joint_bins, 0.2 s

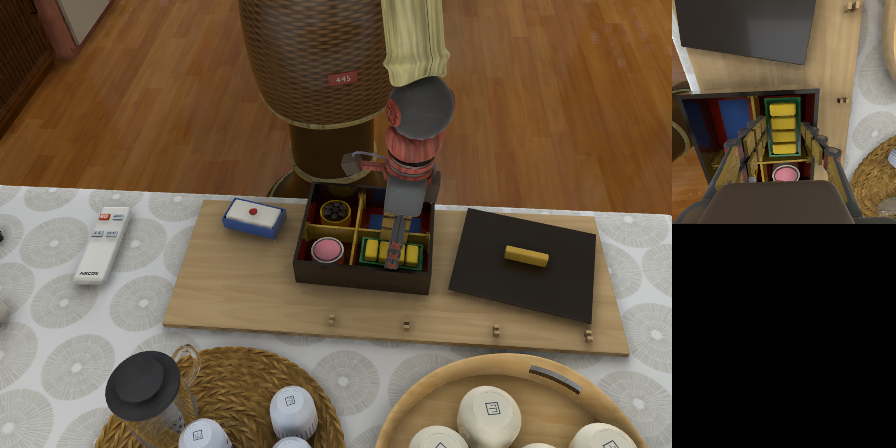R joints -2 36 35 80 -12 28 -58, 630 -5 67, 1 -10 -100, 94 -33 4, 61. Torso joints 264. Camera 1172 -175 792, -64 9 -76, 19 98 -4

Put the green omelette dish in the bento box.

128 128 128 128 128 128 128 133 128
